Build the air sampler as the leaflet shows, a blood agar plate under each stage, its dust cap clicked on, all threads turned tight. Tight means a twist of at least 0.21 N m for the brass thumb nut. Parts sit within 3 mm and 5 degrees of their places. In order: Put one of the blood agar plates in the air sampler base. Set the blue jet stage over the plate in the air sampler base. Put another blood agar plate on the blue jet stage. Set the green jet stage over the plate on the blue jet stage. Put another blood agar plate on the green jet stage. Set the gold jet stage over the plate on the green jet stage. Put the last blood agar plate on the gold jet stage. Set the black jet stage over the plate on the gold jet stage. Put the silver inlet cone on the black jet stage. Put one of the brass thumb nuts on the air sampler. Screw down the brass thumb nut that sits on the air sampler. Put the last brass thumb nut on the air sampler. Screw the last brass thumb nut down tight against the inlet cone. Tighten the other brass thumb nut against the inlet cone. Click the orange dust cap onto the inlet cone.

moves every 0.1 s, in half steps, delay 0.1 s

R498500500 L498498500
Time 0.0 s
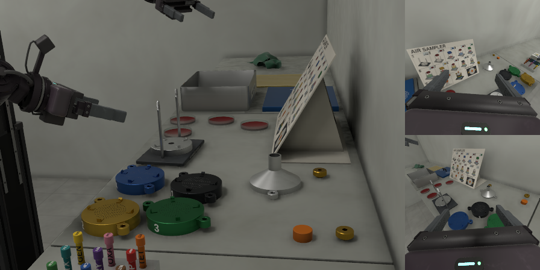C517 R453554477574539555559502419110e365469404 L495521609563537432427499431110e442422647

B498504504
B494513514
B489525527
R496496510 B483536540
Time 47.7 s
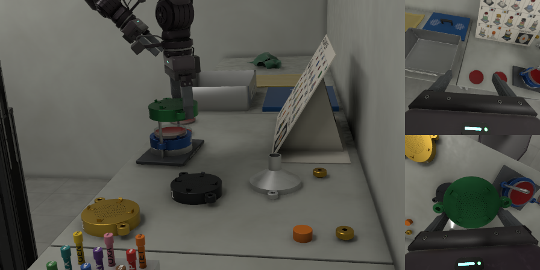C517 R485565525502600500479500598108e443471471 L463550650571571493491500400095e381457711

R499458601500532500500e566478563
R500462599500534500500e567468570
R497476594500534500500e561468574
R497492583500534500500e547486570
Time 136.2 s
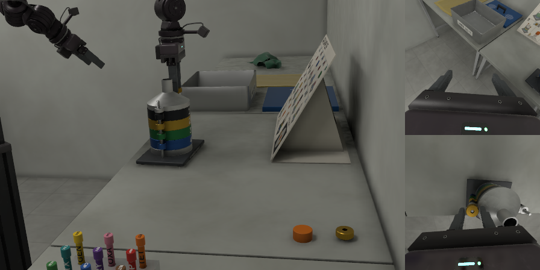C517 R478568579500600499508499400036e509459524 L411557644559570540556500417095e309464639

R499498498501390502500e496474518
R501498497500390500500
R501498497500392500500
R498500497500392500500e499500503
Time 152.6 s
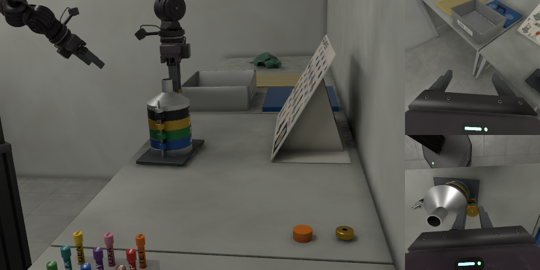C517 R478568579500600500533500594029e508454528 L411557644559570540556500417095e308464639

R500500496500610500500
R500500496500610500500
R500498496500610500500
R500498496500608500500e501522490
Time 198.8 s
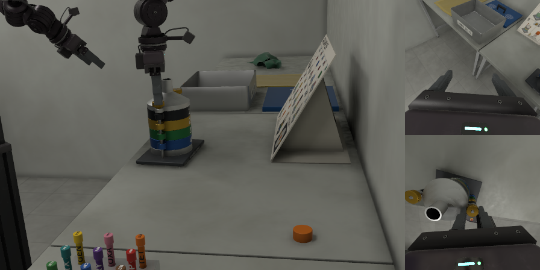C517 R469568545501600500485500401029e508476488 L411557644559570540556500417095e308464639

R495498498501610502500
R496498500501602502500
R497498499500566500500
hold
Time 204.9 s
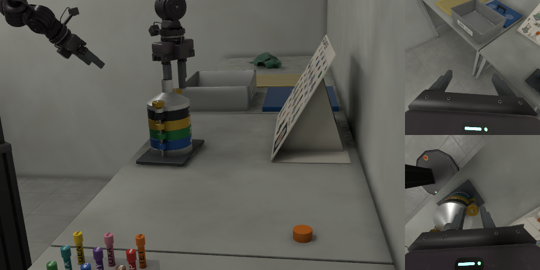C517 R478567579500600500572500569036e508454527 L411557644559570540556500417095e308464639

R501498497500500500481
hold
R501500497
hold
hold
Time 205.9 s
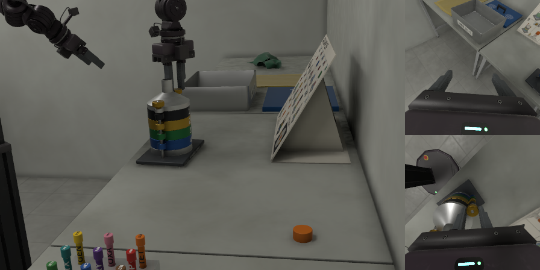C517 R478567579500600500580500559028e509455527 L411557644559570540556500417095e308464639

R499500498500604500500
R498500497500604500500
R498498497500604500500e503518489
R498498497500604500500
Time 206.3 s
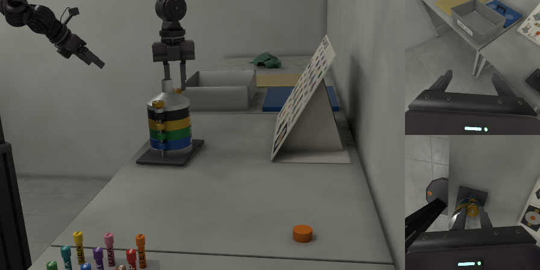C517 R478568579500600500599500486028e510460523 L411557644559570540556500417095e308464639

R498498497500604500500
R498498497500604500500
R496498497500606500500
R496498497498606501500
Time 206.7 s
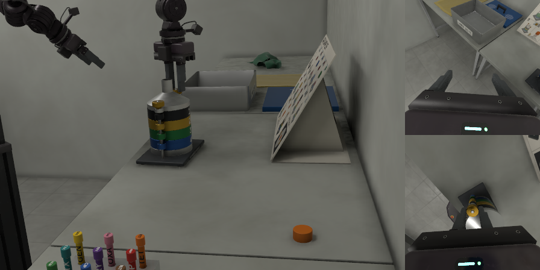C517 R478568579500600501560500420028e510465520 L411556644559570540556500417095e308464639

R496498497498606501500e498518497
R496498497498606501500
R496498497498606501500
R496498497500606500500
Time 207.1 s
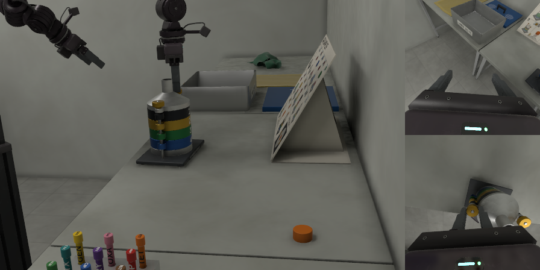C517 R478568579500600500486500401028e510470518 L411557644559570540556500417095e308464639

R496498500500606500500e498518497
R496498500501600502500
R496498500501564502500
hold
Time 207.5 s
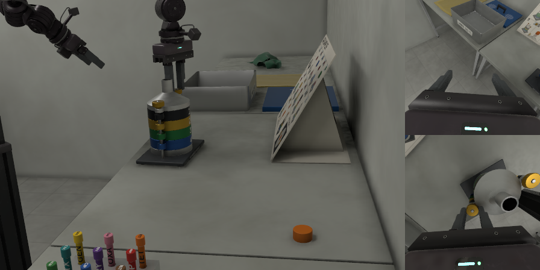C517 R478568579500600500431500427029e509473517 L411557644559570540556500417095e308464639

R501498497500506500500
hold
R501498497500510500500
R501498497500544500500e501488506
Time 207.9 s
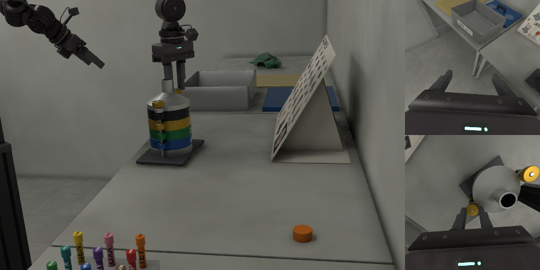C517 R478568579500600500428500431029e509473517 L411557644559570540556500417095e308464639

R499498498500576500510
R499498498500558500508e501498502
hold
R498498497500506500500
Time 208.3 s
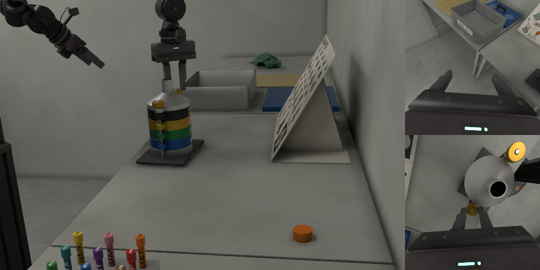C517 R478568579500600500408500462029e509472518 L411557644559570540556500417095e308464639

hold
hold
R501500497
hold
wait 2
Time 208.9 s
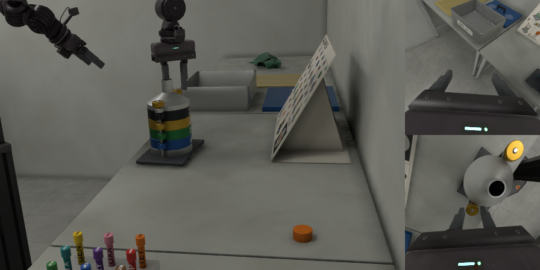C517 R478567579500600500407500463037e509472518 L411557644559570540556500417095e308464639

R500494496500496500500
R500490496500490500500
R501484497500482500500
R501478497500474500500e504472507
R499472498500470500500e505462509
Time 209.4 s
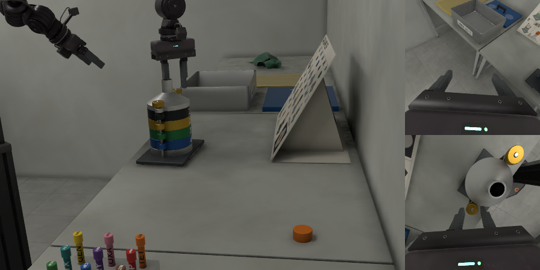C517 R478565579500600500411500454037e510469518 L411557644559570540556500417095e308464639

R499466498502468499500e505462504
R499460498500468500500e504470500
R501456497500470500500e504460500
R500452496500478500500e501450506
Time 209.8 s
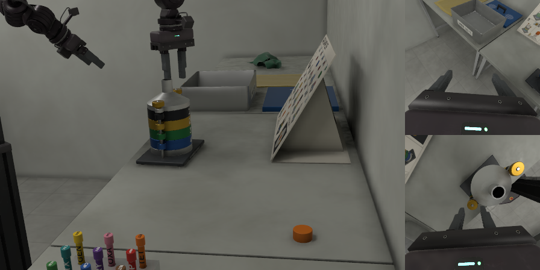C517 R478557579500600500425500434037e511461518 L411557644559570540556500417095e308464639

R500450496500486500500e499446503
R498460497e500458500
R499474498e500470500
R499486498
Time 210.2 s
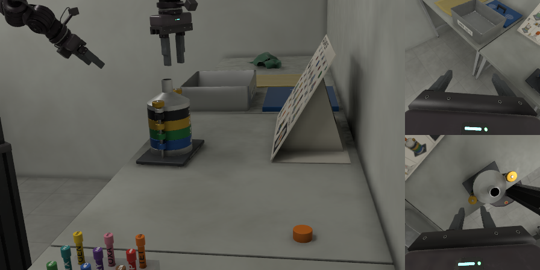C517 R478548578500600500431500428037e511452518 L410557644559570540556500417095e308465639

hold
hold
hold
B500501499
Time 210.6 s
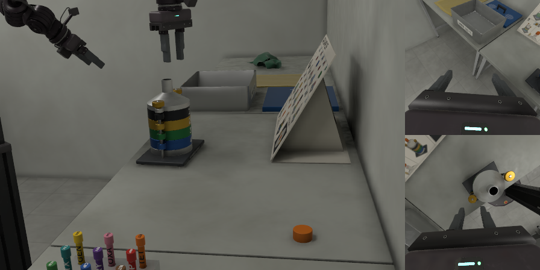C517 R478547579500600500431500428037e511451519 L411557644559570540556500417095e308464639

B498503489
B495507472
B491511455
B489514445
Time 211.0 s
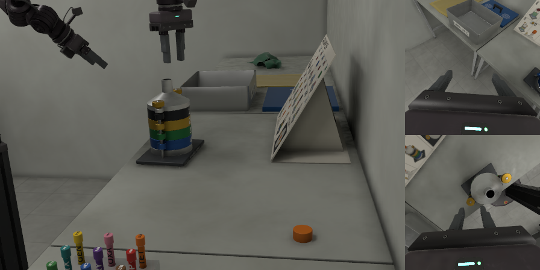C517 R478547572500600500425500433037e506451510 L416557642562570535550500413095e313464645

B488514442
B490513447
B492510459
B496506477
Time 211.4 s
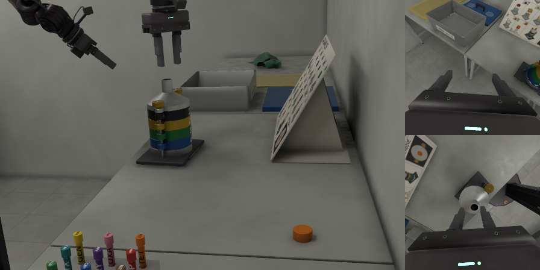C517 R475547558500600500416500446037e494451492 L425556637567570525535500406095e325465656

hold
hold
hold
hold
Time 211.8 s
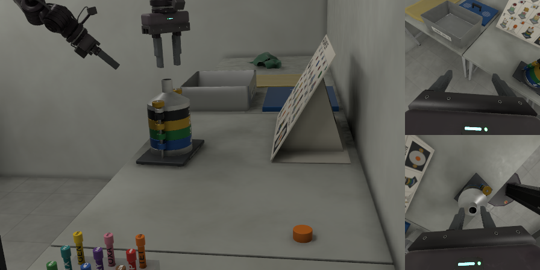C517 R476547558500600500415500447037e493451491 L427557637567570524534500406095e326465657

hold
R497498497
hold
hold
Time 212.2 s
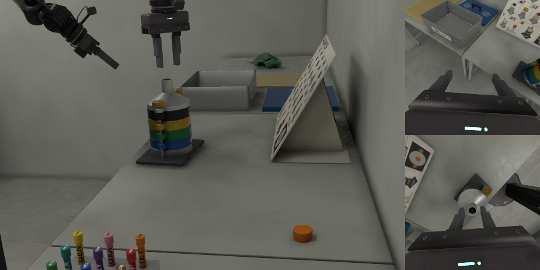C517 R476547557500600500415500447037e493451491 L426557637567570524534500406095e326464657

hold
hold
R506494483499498499500
R512492466497494497500
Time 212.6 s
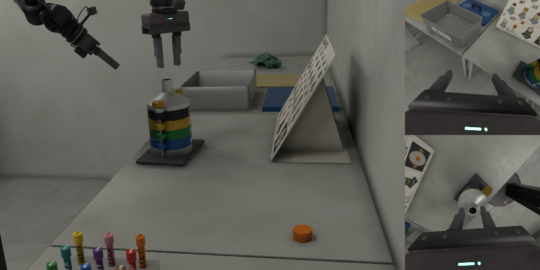C517 R476547556500600500416500446037e493451490 L427557637567570524534500406095e326464657

R524504444493490496500
R536518422490484493515
R542530411488480490500
R544538406486478488500e493504457
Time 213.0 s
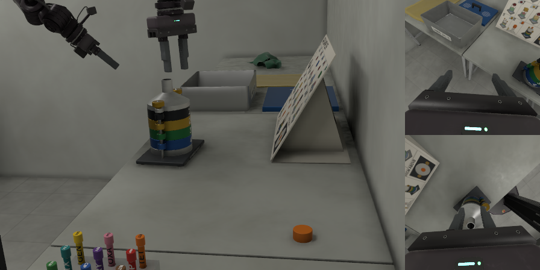C517 R484550542506600493422501437037e492451481 L426557637567570524534500406095e326464657

R544542406486478488500e491504459
R544542409488478487500
R545540411488478487500
R544542409488478487500
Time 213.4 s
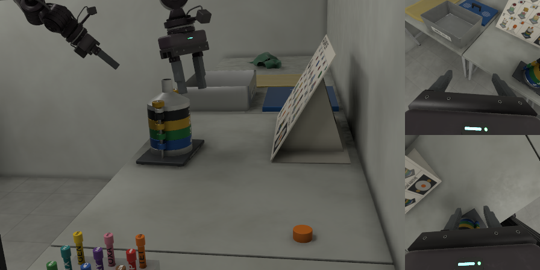C517 R494560522517597485434500425052e489453470 L427557637567570524534500406095e326464657

R545542411489478486500e478528439
R545540411491478484500e465538425
R545540411491478484500e457540420
R545540411491478484500e453530424
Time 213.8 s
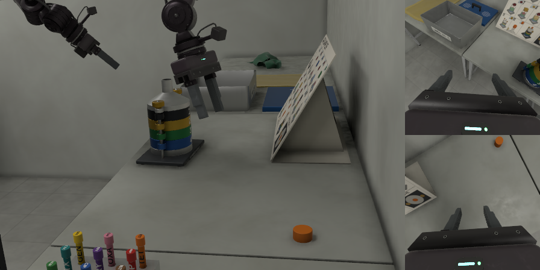C517 R504569503530594482447500415052e482460454 L427556637567570524534500406095e326464657

R546540412492478483500e448518431
R545540416493478484500e448512439
R545540416493478484500e449508443
R545540416495476483500e453504453
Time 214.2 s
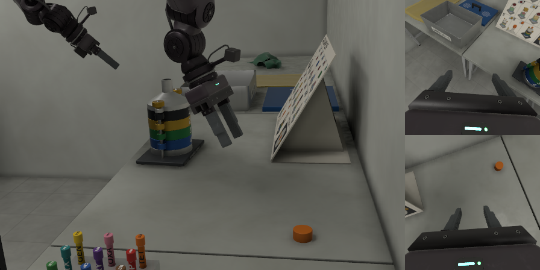C517 R514578483543588482462500408052e471463441 L427557637567570524534500406095e326465657

R545540416496476482500e463502466
R546538418496476482500e472510479
R546538418496476482500
R545538419498476480500
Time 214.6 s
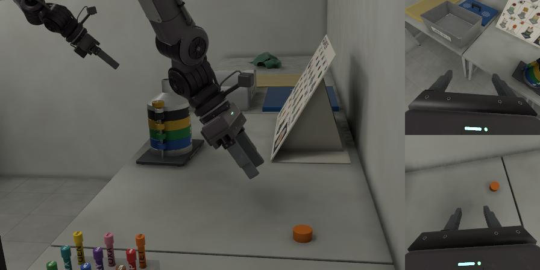C517 R524587464557581486478499403052e464465435 L427556637567570524534500406095e326465657

R545538425499476482500
R543538429500478483500e508540514
R536532439502480484500
R525526448500484489500
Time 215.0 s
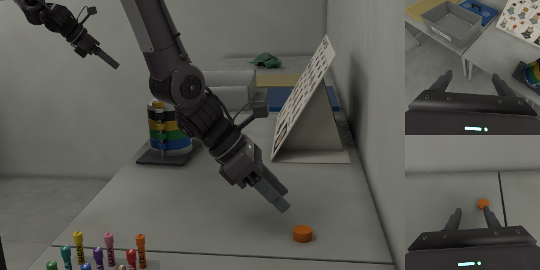C517 R534595447568573495493500400052e466472438 L427556637567570524534500406095e326465657

R519516468500490492500
R510510482500494494500
R503504494
R499500499
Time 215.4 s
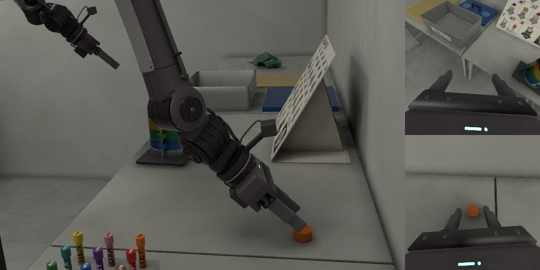C517 R537598442572570499499500400052e467476440 L427556637567570524534500406095e326465657

hold
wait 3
R497498503
hold
hold
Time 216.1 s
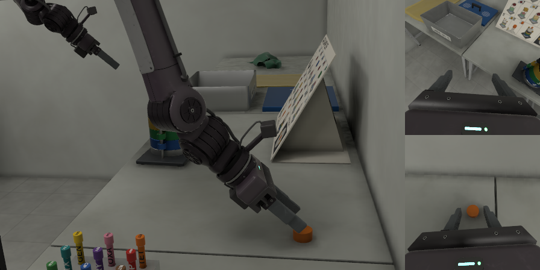C517 R537598442572570499499500400052e467476440 L427556637567570524534500406095e326465657

R499496501
hold
R499498501
R501502501
R506508500501498499500
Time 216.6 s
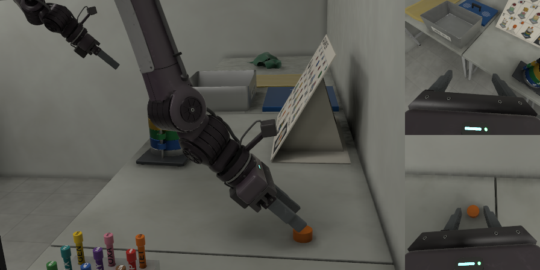C517 R537598442572570499499500400052e467476440 L427556637567570524534500406095e326465657

R511516500
R513524499499500499500
R510524502
R503516500
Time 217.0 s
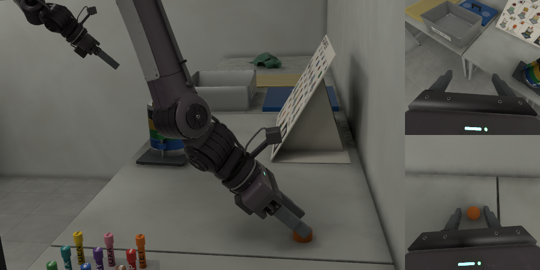C517 R540603442572569500500500400052e468482444 L427556637567570524534500406095e326465657

R500508500
R499502499
hold
hold
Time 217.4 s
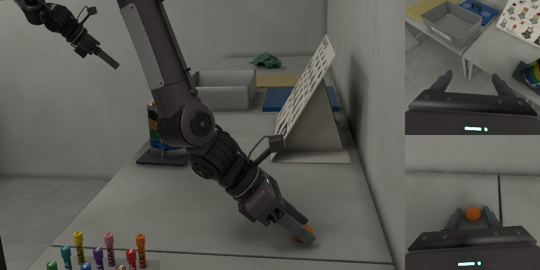C517 R540605442572569500500500400052e468484445 L427556637567570524534500406095e326465657

R499498501500500500469
hold
hold
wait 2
R497498500
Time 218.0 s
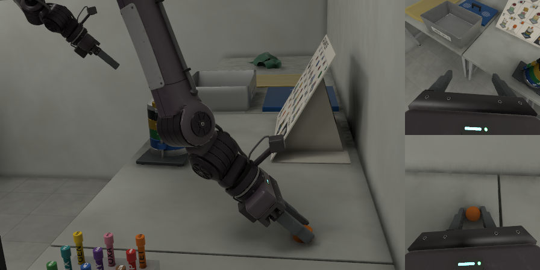C517 R540605442572569500500500400033e468484445 L427556637567570524534500406095e326465657

hold
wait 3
R491486511500498500500
R482472525500496500500
R472458546500488500500
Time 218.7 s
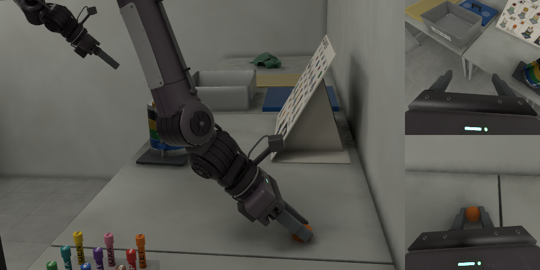C517 R539603444572569500501500400032e468480443 L427556637567570524534500406095e326465657

R459450567501480499500
R450448583501474499500
R447450592500472500500
R446454595500468500500
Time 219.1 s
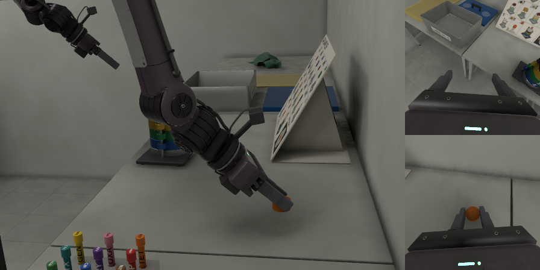C517 R530593459571569511516500401032e464470436 L427556637567570524534500406095e326465657

R445458593501468499500
R444458595501468499500
R442458596500466500500
R441460595500466500500
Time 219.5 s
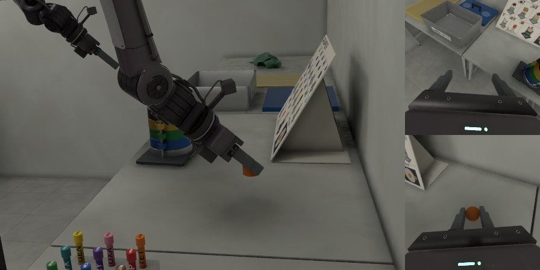C517 R518583480567569528539500408032e460465432 L427556637567570524534500406095e326465657

R441460595501468499500
R442458593500468500500
R441458592501468501500
R441458592501468501500
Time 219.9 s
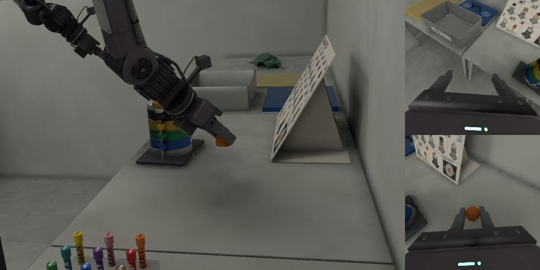C517 R507576498559569541558499418032e459463431 L427556637567570524534500406095e326465657

R439460593500466500500
R441460592500466500500
R441460592500468500500
R439458593500468500500
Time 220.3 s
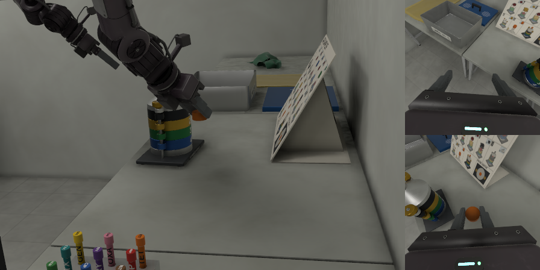C517 R493566521545569556578500438032e458462431 L427556637567570524534500406095e326465657

R438458592501468501500
R440460590501468501500
R442460585500468500500
R448466574500472500500e532514528
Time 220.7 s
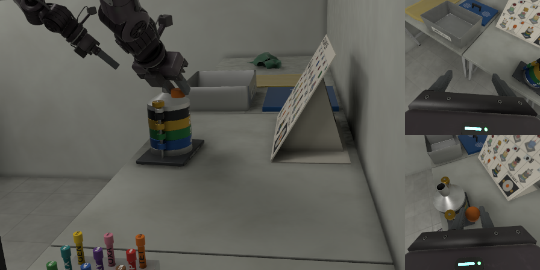C517 R480557541530569566591500458032e463465434 L427556637567570524534500406095e326465657

R456472561500478500500
R471480542500484500500
R480486525501490501500
R490492510
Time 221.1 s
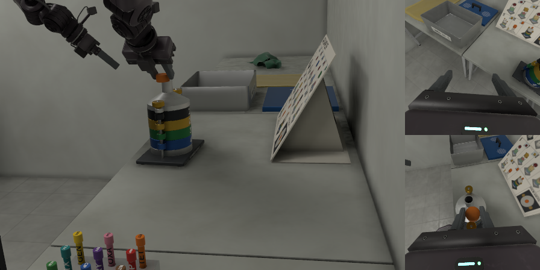C517 R472552553520570569596500473032e468467438 L427557637567570524534500406095e326465657

hold
hold
R500500500
hold
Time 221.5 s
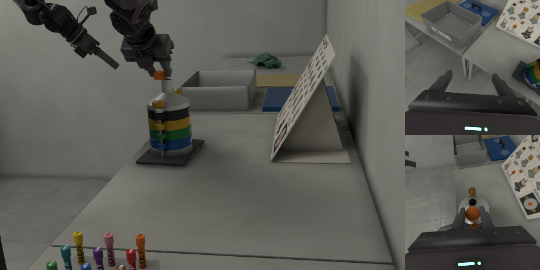C517 R471551554519569570596500473032e468467439 L426557637567570524534500406095e326465657

hold
hold
hold
R499500496
hold
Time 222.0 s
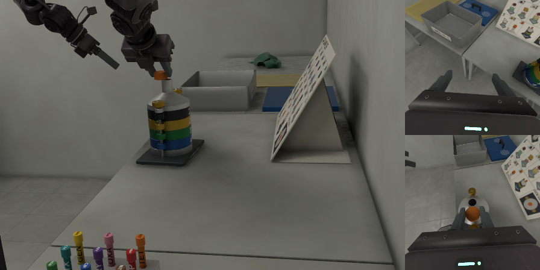C517 R471551554519569570596500473032e468467439 L427557637567570524534500406095e326465657

hold
R497498497
hold
hold
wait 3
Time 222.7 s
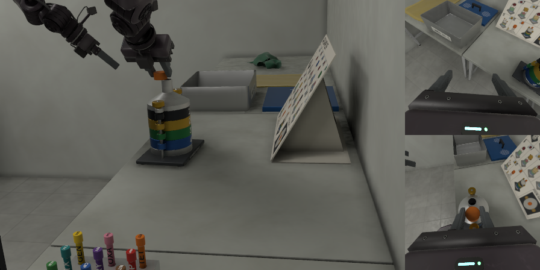C517 R471551554519569570596500473032e468467438 L427557637567570524534500406095e326465657

R503500511
R505502526
R509504536
R509504538500500497500
